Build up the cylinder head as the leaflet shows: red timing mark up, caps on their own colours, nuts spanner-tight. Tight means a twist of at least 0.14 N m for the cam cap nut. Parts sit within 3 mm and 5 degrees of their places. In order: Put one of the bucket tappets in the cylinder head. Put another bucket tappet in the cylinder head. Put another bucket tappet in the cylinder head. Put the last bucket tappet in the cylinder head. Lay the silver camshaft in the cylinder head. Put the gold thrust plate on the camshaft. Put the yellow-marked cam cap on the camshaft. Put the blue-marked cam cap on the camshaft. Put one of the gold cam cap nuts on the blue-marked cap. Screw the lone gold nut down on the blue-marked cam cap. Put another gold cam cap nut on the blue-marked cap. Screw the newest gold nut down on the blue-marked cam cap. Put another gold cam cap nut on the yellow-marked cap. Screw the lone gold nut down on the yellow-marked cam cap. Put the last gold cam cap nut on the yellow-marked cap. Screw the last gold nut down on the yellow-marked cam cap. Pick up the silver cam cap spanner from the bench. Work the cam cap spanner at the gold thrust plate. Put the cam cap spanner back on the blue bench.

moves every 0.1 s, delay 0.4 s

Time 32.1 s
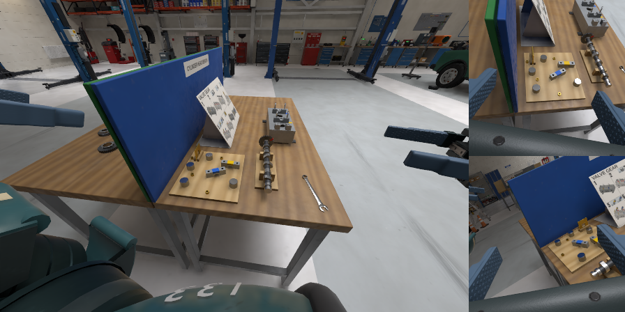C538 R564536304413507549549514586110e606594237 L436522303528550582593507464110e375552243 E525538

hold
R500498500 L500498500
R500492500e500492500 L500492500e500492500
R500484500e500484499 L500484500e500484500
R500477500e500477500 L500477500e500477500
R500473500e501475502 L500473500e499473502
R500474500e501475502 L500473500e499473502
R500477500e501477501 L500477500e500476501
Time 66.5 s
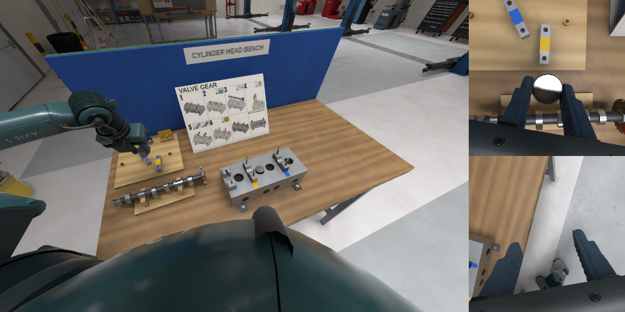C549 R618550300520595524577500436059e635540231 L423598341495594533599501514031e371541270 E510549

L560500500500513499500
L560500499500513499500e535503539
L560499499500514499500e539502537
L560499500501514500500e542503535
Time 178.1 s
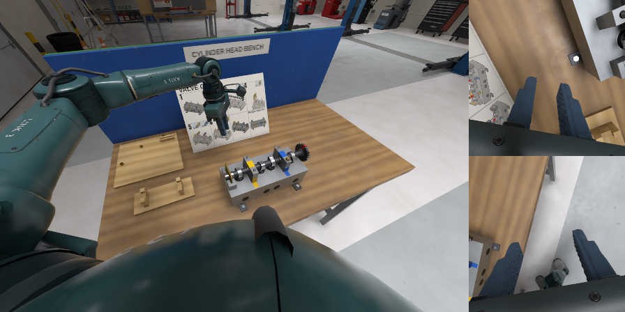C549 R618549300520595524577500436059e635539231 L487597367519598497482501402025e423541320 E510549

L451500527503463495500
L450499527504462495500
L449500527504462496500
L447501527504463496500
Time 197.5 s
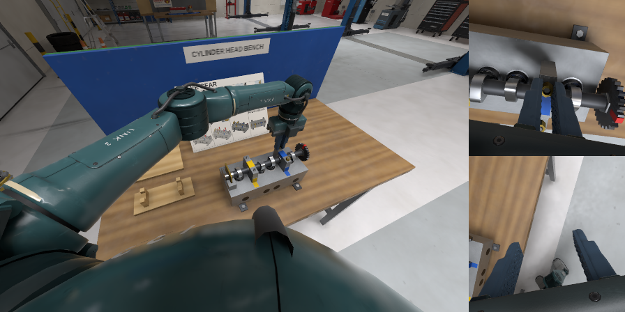C549 R618549300520595524577500436059e635539231 L540605353499600500598501520012e476545316 E510549

L500500500500560499500
L500500500500560499500
L500500500500561499500
L500500500500561499500
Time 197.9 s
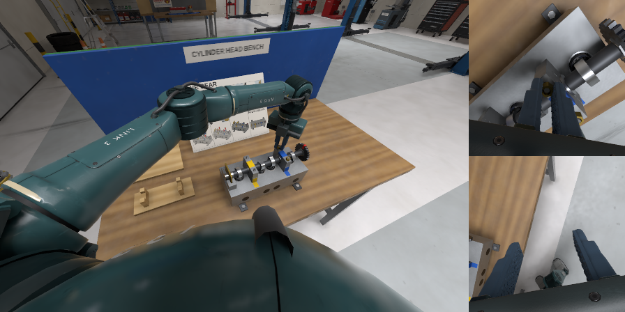C549 R618549300520595524577500436059e635539231 L540605353499600500578501437012e475545316 E510549

L500500500500560499500
L500500500500560499500
L500500500500561499500
L500500500500561499500
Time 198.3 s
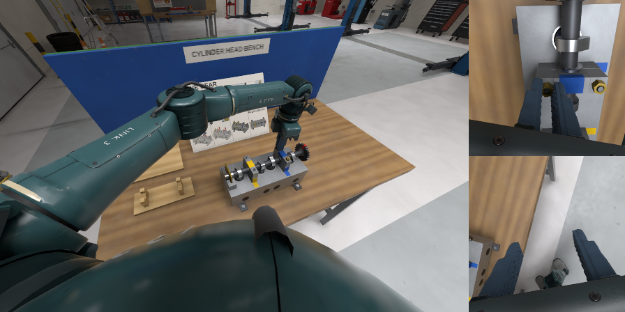C549 R618549300520595524577500436059e635539231 L540605353500600500491500400012e475545317 E510549

L500500500500561499500
L500500500500561499500
L500500500500560499500
L500500500500560499500
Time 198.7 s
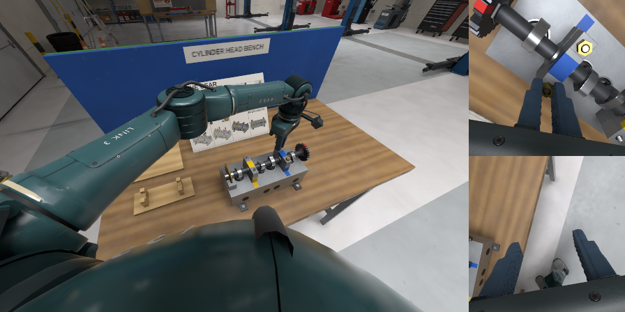C549 R618549300520595524577500436059e635539231 L540605353500600500425500434012e475545317 E510549

L500500500500557499500
L500500500500536499500
L500500500500514499500
hold
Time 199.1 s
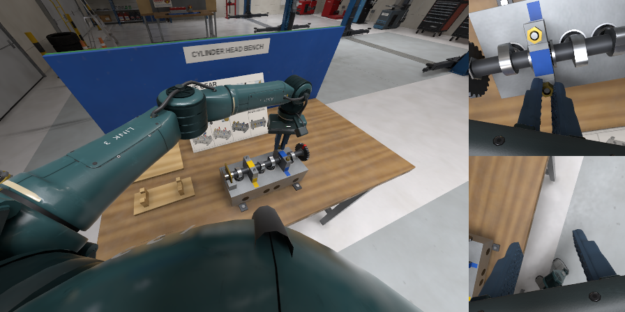C549 R618549300520595524577500436059e635539231 L540605353500600500401500515012e475544317 E510549

hold
L500500500500500500510
L500500500500500500509
hold
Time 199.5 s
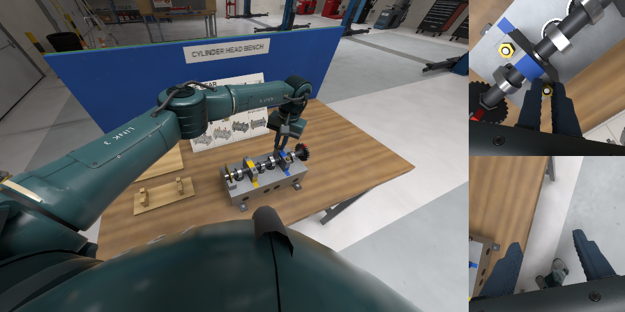C549 R618549300520595524577500436059e635539231 L540605353500600500417500555012e475544316 E510549

hold
L500500500500496500500
L500500500500476500500
L500500500500454500500
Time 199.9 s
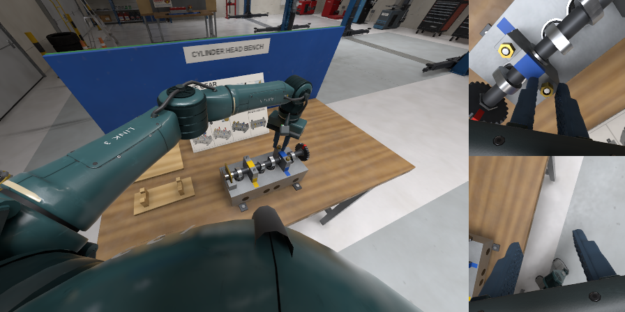C549 R618549300520595524577500436059e635539231 L540605353500600500417500555021e475544316 E510549

L500500500500442500500
L500500500500439500500
L500500500499439501500
L500500500499439501500
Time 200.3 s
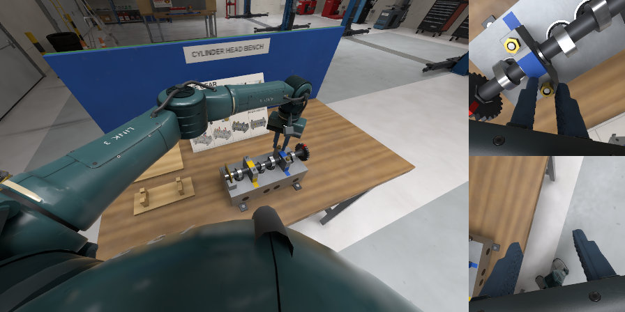C549 R618549300520595524577500436059e635539231 L540605353500600500406500535021e475544317 E510549

L501500500500440500500
L500500500500440500500
L499500500500439500500
L500500500499440501500
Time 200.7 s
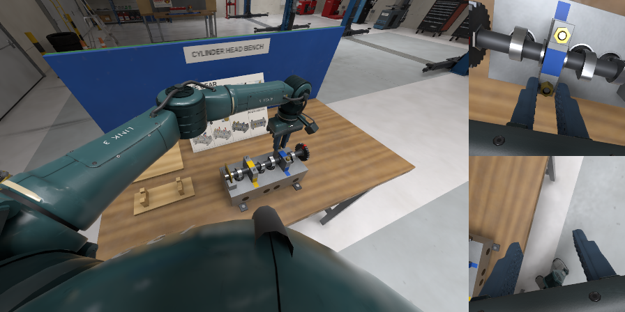C549 R618549300520595524577500436059e635539231 L540605353500600500413500451021e475544317 E510549

L500500500499440501500
L501500499500439501500
L500500500500440501500
L500500500500440500500
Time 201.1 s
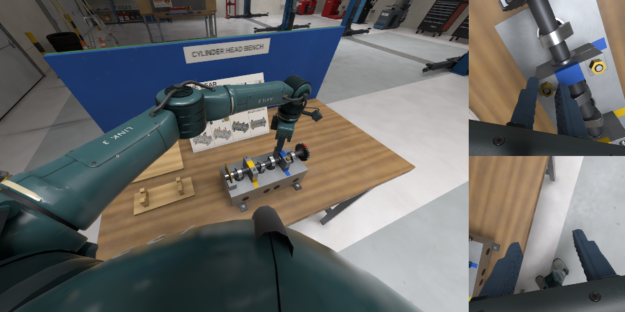C549 R618549300520595524577500436059e635539231 L540605353500600501481501402021e475544317 E510549

L500500500500439500500
L500500500500439501500
L500500500499439501500
L500500500500440500500
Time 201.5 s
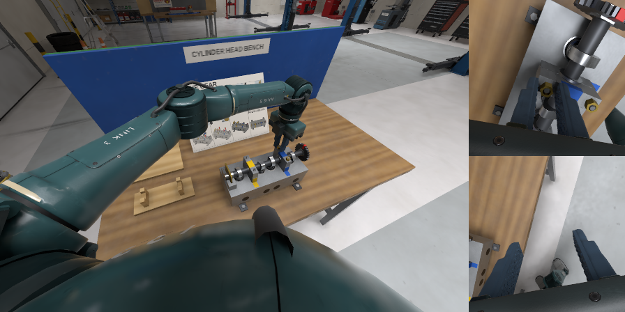C549 R618549300520595524577500436059e635539231 L540605353500600500563500423021e475544317 E510549

L500500500500440500500e498505500
L499500500500440501500
L499501500499439501500
L500501500499439501500
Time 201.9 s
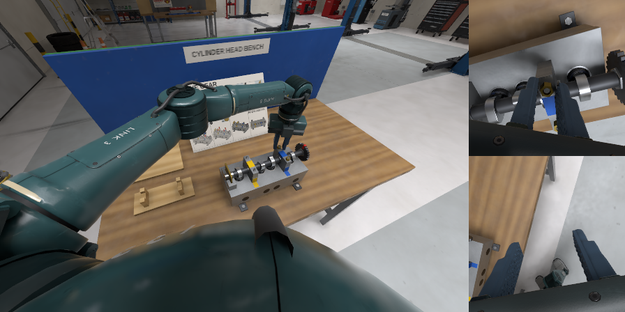C549 R618549300520595524577500436059e635539231 L540605353500600500600500499021e475544316 E510549

L500500500499439501500
L500500500500444501500
L500500500500464500500
L500500500500486500500
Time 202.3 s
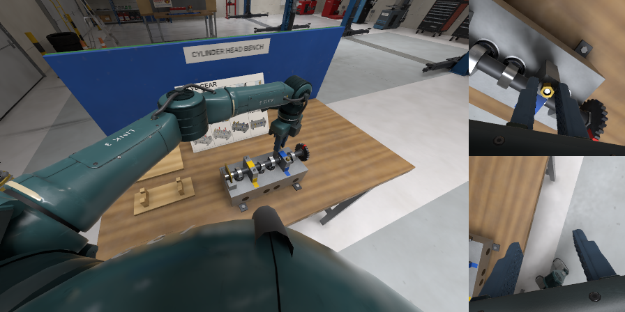C549 R618549300520595524577500436059e635539231 L540605353500600500565500576021e475546316 E510549

L500500500500497500500
hold
hold
L500500500500501500479
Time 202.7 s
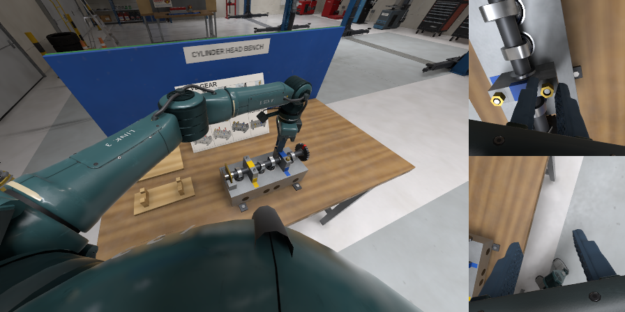C549 R618549300520595524577500436059e635539231 L540605353500600500506500600021e475546316 E510549

hold
L500500500500500500500
hold
L500500500500504500500
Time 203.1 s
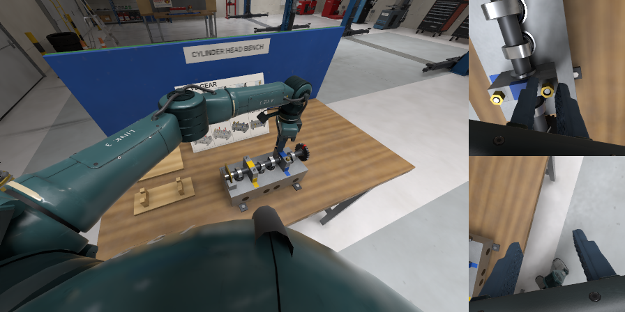C549 R618549300520595524577500436059e635539231 L540605353500600500506500600021e475546316 E510549

L500500500500524500500
L500500500500546499500
L500500500500558499500
L500500500500560499500
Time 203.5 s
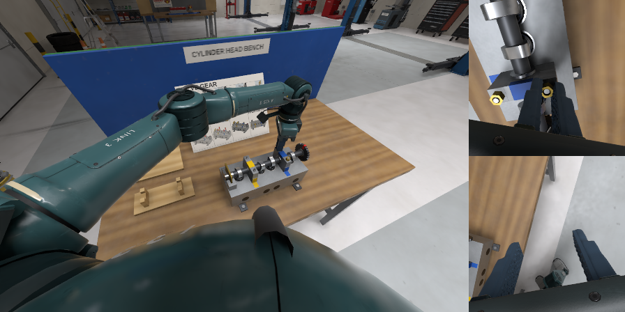C549 R618549300520595524577500436059e635539231 L540605353500600500506500600012e475546316 E510549

L500500500500561500500
L500500500501561499500
L500500500501561499500
L500500500500560499500
